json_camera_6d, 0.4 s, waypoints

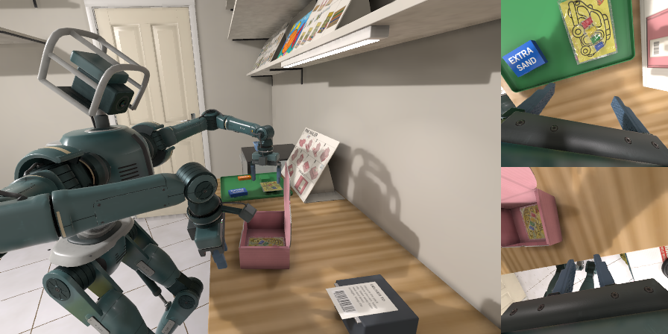R -65 199 568, 16 82 55, 7 55 -83, 35. L 69 55 1125, 4 95 30, 92 8 -37, 105. Base. Camera 500, -5 -95 -30
{"right": {"position": [-0.065, 0.199, 0.568], "rotation": [0.985, -0.171, -0.033, 0.067, 0.548, -0.834], "gripper": 0.035}, "left": {"position": [0.069, 0.055, 1.125], "rotation": [0.379, -0.291, 0.878, 0.925, 0.082, -0.372], "gripper": 0.105}, "base": [0.000, 0.000, 0.000]}

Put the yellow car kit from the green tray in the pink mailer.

{"right": {"position": [-0.065, 0.199, 0.568], "rotation": [0.985, -0.171, -0.033, 0.067, 0.547, -0.834], "gripper": 0.035}, "left": {"position": [0.097, 0.029, 1.228], "rotation": [-0.121, -0.297, 0.947, 0.992, -0.070, 0.105], "gripper": 0.110}, "base": [0.000, 0.000, 0.000]}
